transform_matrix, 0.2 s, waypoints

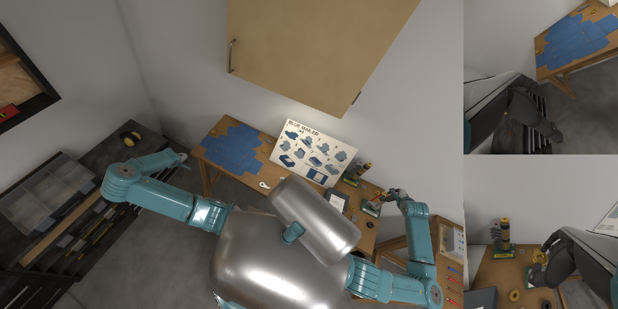R 534 -470 218, 29 33 -90, 75 -66 0, 16, tips 17 25 107, 18 67 108, 6 45 63. L 285 526 192, -17 -4 -98, -95 -26 17, 96, tips 15 12 123, 21 -106 124, 4 -106 125. Base. Camera -151 118 1149, 54 18 -82, 37 -93 4
right matrix: 0.592 0.753 0.289 0.534 0.676 -0.658 0.331 -0.470 0.439 -0.001 -0.898 0.218; gripper: 0.016; thumb: 0.017 0.025 0.107; index: 0.018 0.067 0.108; middle: 0.006 0.045 0.063
left matrix: 0.263 -0.950 -0.167 0.285 -0.965 -0.259 -0.043 0.526 -0.003 0.173 -0.985 0.192; gripper: 0.096; thumb: 0.015 0.012 0.123; index: 0.021 -0.106 0.124; middle: 0.004 -0.106 0.125
base: 0.000 0.000 0.000

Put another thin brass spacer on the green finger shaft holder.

right matrix: 0.669 0.667 0.328 0.541 0.599 -0.745 0.294 -0.519 0.441 0.000 -0.898 0.211; gripper: 0.001; thumb: 0.017 0.033 0.103; index: 0.019 0.057 0.104
left matrix: 0.263 -0.950 -0.168 0.285 -0.965 -0.259 -0.042 0.526 -0.003 0.173 -0.985 0.192
